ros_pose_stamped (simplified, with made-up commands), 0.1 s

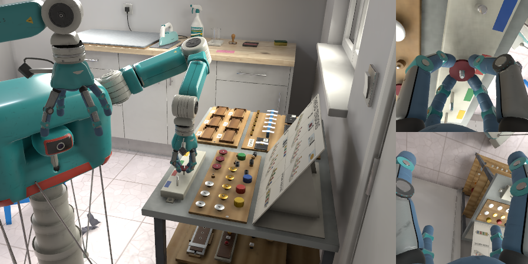R 438 -88 1157, 0 0 -100, 0 100 0, 126, tips 0 -73 123, 72 0 123, 0 72 123, -72 0 123. L 373 297 853, -2 -1 -100, -8 -100 1, 26, tips 0 20 123, 20 0 123, 0 -20 123, -20 0 123. Base. Camera 1072 -431 1450, -60 68 -42, 75 67 2
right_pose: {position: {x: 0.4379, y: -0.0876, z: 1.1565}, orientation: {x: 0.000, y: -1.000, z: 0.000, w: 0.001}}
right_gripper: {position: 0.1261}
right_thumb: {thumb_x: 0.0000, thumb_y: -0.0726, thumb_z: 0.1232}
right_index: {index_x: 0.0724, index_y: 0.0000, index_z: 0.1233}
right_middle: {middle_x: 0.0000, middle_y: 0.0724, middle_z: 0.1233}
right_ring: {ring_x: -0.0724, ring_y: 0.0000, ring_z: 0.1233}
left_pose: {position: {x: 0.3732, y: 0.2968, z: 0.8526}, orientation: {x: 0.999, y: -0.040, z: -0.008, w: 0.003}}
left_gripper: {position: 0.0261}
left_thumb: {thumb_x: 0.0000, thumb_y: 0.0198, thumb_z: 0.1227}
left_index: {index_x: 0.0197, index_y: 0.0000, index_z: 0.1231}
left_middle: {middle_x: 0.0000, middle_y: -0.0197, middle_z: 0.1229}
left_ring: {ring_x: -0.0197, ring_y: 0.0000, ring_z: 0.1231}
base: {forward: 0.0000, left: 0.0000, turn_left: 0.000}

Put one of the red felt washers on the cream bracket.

right_pose: {position: {x: 0.4378, y: -0.0876, z: 1.1565}, orientation: {x: 0.000, y: -1.000, z: 0.000, w: 0.001}}
left_pose: {position: {x: 0.3740, y: 0.2969, z: 0.8432}, orientation: {x: 0.999, y: -0.040, z: -0.008, w: 0.003}}
left_gripper: {position: 0.0112}
left_thumb: {thumb_x: 0.0000, thumb_y: 0.0157, thumb_z: 0.1217}
left_index: {index_x: 0.0134, index_y: 0.0000, index_z: 0.1209}
left_middle: {middle_x: 0.0000, middle_y: -0.0133, middle_z: 0.1209}
left_ring: {ring_x: -0.0134, ring_y: 0.0000, ring_z: 0.1209}
base: {forward: -0.0002, left: 0.0000, turn_left: 0.001}
